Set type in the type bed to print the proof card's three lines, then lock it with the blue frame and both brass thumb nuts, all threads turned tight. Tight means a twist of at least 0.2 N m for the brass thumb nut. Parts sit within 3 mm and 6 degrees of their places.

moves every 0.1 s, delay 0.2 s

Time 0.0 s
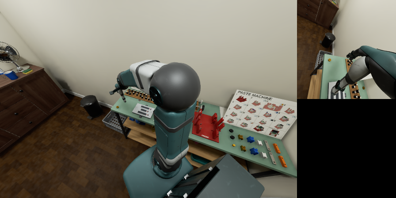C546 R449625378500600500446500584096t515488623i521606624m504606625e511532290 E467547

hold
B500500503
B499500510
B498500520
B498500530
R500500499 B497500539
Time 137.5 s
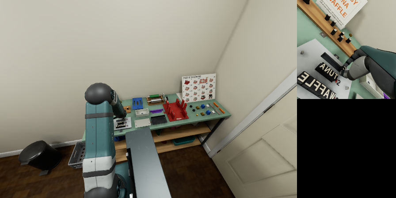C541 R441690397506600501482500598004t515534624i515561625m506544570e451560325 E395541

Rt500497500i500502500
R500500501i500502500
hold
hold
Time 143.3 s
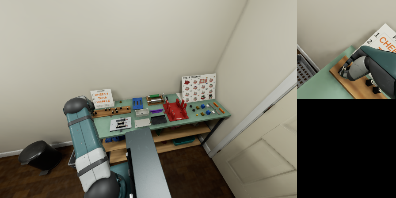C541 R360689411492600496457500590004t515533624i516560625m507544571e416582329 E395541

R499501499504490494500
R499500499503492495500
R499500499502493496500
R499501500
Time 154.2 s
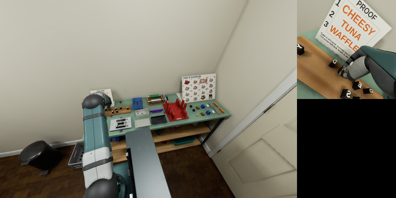C541 R395689430492600498479500598004t515533624i516560625m507544571e432583337 E395541

R499501499502491494500
R499501500502492495500
R499501500501494496500
hold
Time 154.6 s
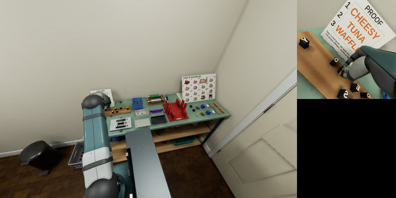C541 R395689430501600501466500594004t516532624i516560625m507544571e431584337 E395541

R499501500500499499500
hold
R500499500
R500490500
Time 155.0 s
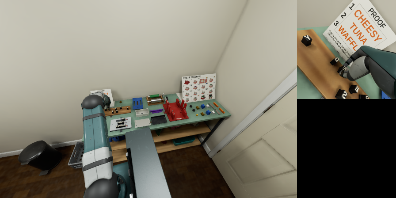C541 R395689430503600501463500593004t516532624i516560625m507544570e431584337 E395541

R502480498
R514477490500502500500
R527482482500503500500
R536490476500504500500
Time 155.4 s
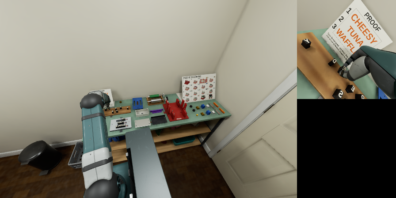C541 R397682428503600501464500593005t516532624i516560625m507544570e433578334 E395541

R540497473500505500500
R543500472500506500500
R542501472499506500500
R539503474499506500500
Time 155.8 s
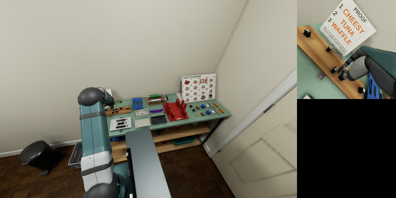C541 R414680417502600502471499596005t516532624i516560625m507544570e440566328 E395541

R535505478499505500500
R527505484499504500500
R519504489500503500500
R510503494
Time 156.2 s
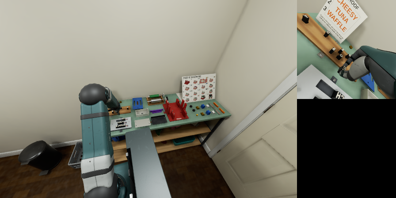C541 R428681407502600501479500598005t516532624i516560625m507544570e446560324 E395541

hold
hold
hold
R502501495497500499500
R503502490493500499500
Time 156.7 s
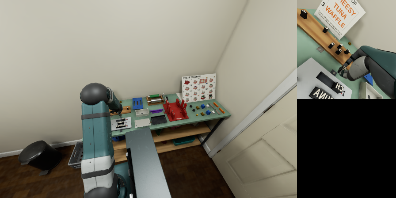C541 R431682405503600501481500598005t516532624i516560625m507544570e447560324 E395541

R503504486491501499500
R503506484490501499500
R503507486492500499500
R502507491494500499500
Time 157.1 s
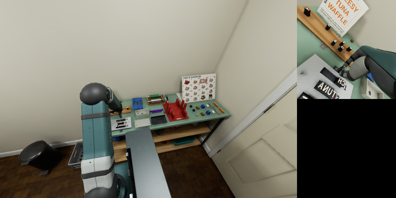C541 R432684400504599490481510598005t516532624i516560625m507544570e448559324 E395541

R501507495
R500506499
R500505500
R500504500
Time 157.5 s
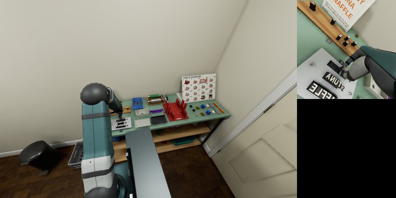C541 R433687396505598483482517597005t516532624i516560625m507544570e448560325 E395541

hold
R500501501
hold
R500500502
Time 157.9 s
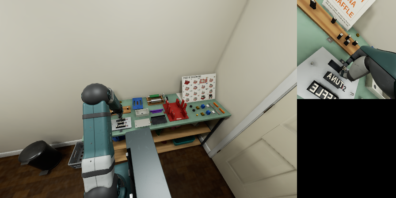C541 R433688396505598483482517597005t516532624i516560625m507544570e447561325 E395541

R500500500504500501500
R500501498508500501500
R500501496509500501500
R501502496509500501500
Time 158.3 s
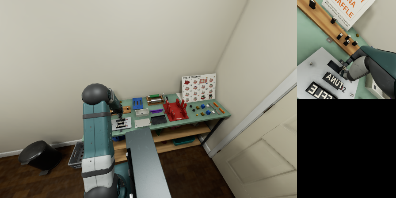C541 R433688397504599487482513597005t516532624i516560625m507544570e447560325 E395541

R502502497507500501500
R503501498505500500500
R503500499
R503501500
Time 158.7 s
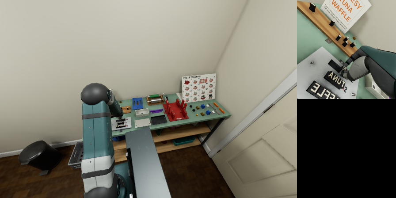C541 R433689396503600499481502598005t516532624i516560625m507544570e448560324 E395541

hold
R500502500t500502500m500500499
Rt500501500i500499500
Rt500499500i500501500m500500501
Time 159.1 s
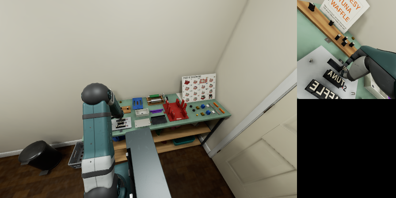C541 R434689396503600500481500598005t516532624i516560625m507544570e448560325 E395541

R500500501t500498500i500502500m500500501
hold
hold
hold
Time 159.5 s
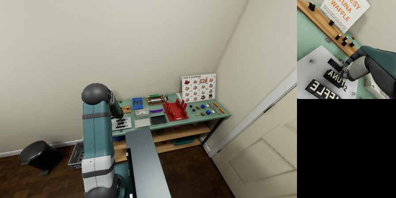C541 R434690396503600500481500598007t515531624i516562625m507544571e448560325 E395541

Rt500501500
Ri499501500m500500502
Rt500500499
Rt500499500
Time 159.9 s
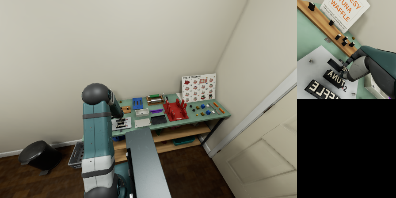C541 R434690396503600500481500598007t515530624i516562625m507544571e448560325 E395541

Ri500501500
R499493500t500498500i500502500m499500501
R499483501t500498500i500502500
R494481512500502502500
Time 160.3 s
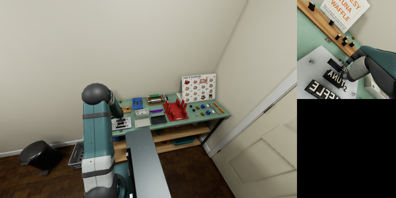C541 R434689396503600500481500598009t515529624i515564625m507544573e448560324 E395541

R487486530500505505500m500499501
R481494543500507506500
R479499546499507507500
R480499543499507507500
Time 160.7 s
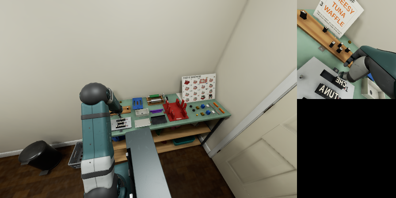C541 R429683407497600500487500599011t515528624i515565625m506544574e447561325 E395541

R482499539500506506500
R487500530501505505500
R491500519501503503500
R495500510
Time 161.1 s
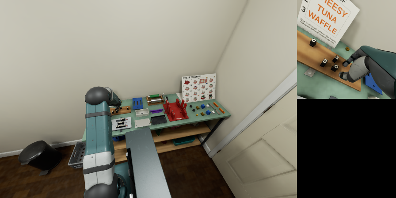C541 R421683424488599499497500600011t515528624i515565625m506543574e444570332 E395541

R498500503500501501500
hold
hold
R499500500
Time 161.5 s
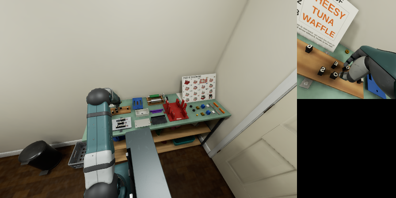C541 R420683427487599499499501600011t515528624i515565625m506543574e443572333 E395541

R494501503500499500500
R488501506500498500500
R484503507500497500500
R484505507
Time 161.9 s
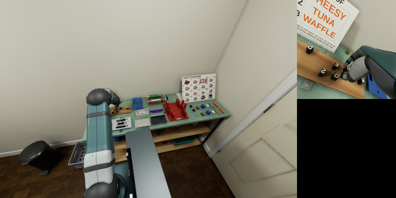C541 R417683428487599499497500600011t515528624i515565625m506543574e442574334 E395541

R490507504501499500500
R496509501
R499509500
R500509500500500500500
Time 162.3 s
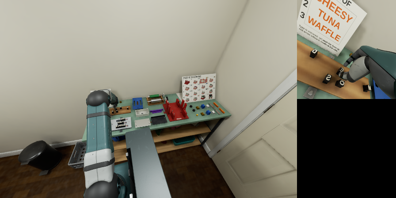C541 R413686430487599499495500600011t515528624i515565625m506543574e440577336 E395541

hold
R500501500
Rt500505500i500496500
hold
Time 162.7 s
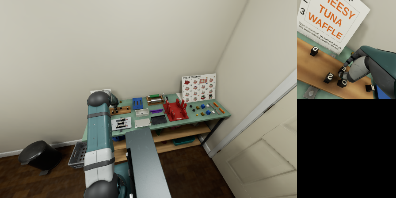C541 R412688430487599499495500600011t515528624i515565625m506543574e440579337 E395541

Ri500495500
Rt500504500i500495500
Rt500499500i500499500
Rt500502499i500498499m500500498
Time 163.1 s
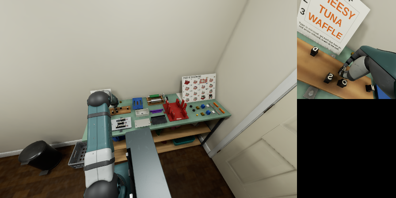C541 R412688430487599499495500600005t515532624i515561626m506543574e440579337 E395541

Rm500500497
Rt500505499i500496499
Rm500500497
hold
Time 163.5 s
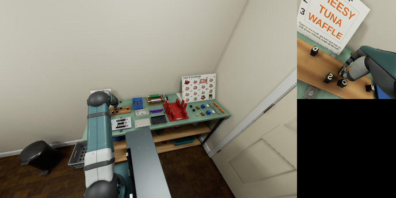C541 R412688430487599499495500600004t515532624i516560625m506543572e440579337 E395541

hold
R500501500
R500502500500499499500
R499501500500496497500
R499501500500493495500
R499501500501491493500
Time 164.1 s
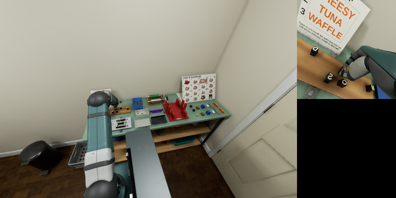C541 R412688430488599499493500600004t515533624i516560626m506544570e440579337 E395541

R498501500501490493500
R498502500501491494500
R499502499501493495500
R500501499501496497500
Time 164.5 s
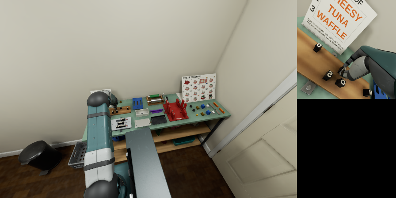C541 R412688430497600499480500598004t515533624i516560626m506544570e439580337 E395541

hold
R500501500
R500500500
R500491500
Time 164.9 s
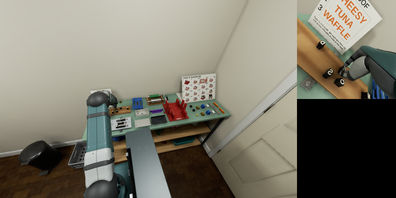C541 R412689430501600500475500597004t515533624i516560626m506544570e439580337 E395541

R501482498
R507478488500501500500
R515480476
R521488467500502500500
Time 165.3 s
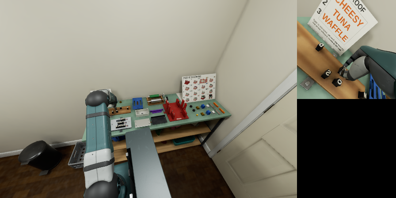C541 R414683428501600500475500597004t515533624i516560626m506544570e440574334 E395541

R523497462500503500500
R522503463499503500500
R520505468499502500500
R515505476499502500500
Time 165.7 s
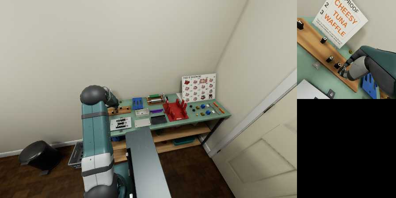C541 R423680412501600501479500598004t515533624i516560626m506544570e444563326 E395541

R510504485
R505503492
R502501498
hold
